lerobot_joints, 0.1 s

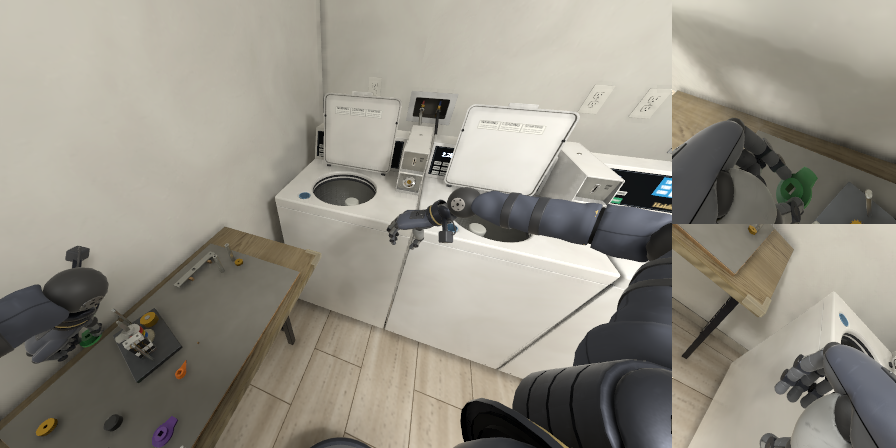R joints 102 80 -119 100 104 -36 -35, 519 -398 1013, 11 -7 -99, 73 68 3, 39, tips 15 19 125, 21 74 126, 4 74 125, -12 74 122, -28 76 110. L joints 81 59 -97 102 50 -100 150, 529 415 997, 25 4 -97, 18 -98 0, 9, tips 15 -30 124, 15 -65 126, 7 -45 63, -10 -42 57, -22 -41 51. Torso joints 789. Base. Camera 130 -30 1509, 71 -27 -65, -35 -94 0
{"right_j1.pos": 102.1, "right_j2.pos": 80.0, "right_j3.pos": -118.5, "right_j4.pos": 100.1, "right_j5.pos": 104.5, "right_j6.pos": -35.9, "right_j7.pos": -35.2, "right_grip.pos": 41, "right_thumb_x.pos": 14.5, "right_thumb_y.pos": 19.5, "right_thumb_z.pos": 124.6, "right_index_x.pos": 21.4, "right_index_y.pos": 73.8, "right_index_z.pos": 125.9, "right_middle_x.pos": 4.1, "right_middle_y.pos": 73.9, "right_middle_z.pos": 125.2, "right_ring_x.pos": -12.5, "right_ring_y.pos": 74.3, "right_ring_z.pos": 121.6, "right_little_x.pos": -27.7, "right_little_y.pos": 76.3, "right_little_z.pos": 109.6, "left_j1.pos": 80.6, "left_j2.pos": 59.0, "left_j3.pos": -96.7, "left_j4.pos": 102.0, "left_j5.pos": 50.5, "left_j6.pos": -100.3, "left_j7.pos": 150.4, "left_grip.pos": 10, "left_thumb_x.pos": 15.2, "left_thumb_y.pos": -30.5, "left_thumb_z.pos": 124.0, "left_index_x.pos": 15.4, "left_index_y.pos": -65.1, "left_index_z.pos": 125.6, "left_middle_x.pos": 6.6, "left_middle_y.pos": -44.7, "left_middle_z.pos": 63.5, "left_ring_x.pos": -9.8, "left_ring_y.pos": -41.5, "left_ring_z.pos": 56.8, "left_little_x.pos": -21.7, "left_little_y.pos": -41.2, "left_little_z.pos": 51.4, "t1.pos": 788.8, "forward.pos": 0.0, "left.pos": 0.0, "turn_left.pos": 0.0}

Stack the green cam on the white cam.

{"right_j1.pos": 102.0, "right_j2.pos": 79.9, "right_j3.pos": -118.6, "right_j4.pos": 100.0, "right_j5.pos": 104.6, "right_j6.pos": -35.8, "right_j7.pos": -35.3, "right_grip.pos": 41, "right_thumb_x.pos": 14.7, "right_thumb_y.pos": 19.5, "right_thumb_z.pos": 124.9, "right_index_x.pos": 21.4, "right_index_y.pos": 74.5, "right_index_z.pos": 125.9, "right_middle_x.pos": 4.2, "right_middle_y.pos": 74.0, "right_middle_z.pos": 125.1, "right_ring_x.pos": -12.4, "right_ring_y.pos": 74.1, "right_ring_z.pos": 121.6, "right_little_x.pos": -27.7, "right_little_y.pos": 76.5, "right_little_z.pos": 109.5, "left_j1.pos": 84.5, "left_j2.pos": 55.1, "left_j3.pos": -95.8, "left_j4.pos": 102.9, "left_j5.pos": 53.0, "left_j6.pos": -104.3, "left_j7.pos": 149.2, "left_grip.pos": 0, "left_thumb_x.pos": 16.2, "left_thumb_y.pos": -42.5, "left_thumb_z.pos": 121.0, "left_index_x.pos": 17.4, "left_index_y.pos": -52.1, "left_index_z.pos": 121.6, "left_middle_x.pos": 6.6, "left_middle_y.pos": -44.7, "left_middle_z.pos": 63.9, "left_ring_x.pos": -9.9, "left_ring_y.pos": -41.7, "left_ring_z.pos": 56.7, "left_little_x.pos": -21.4, "left_little_y.pos": -41.3, "left_little_z.pos": 51.2, "t1.pos": 789.5, "forward.pos": 0.0, "left.pos": 0.0, "turn_left.pos": 0.0}
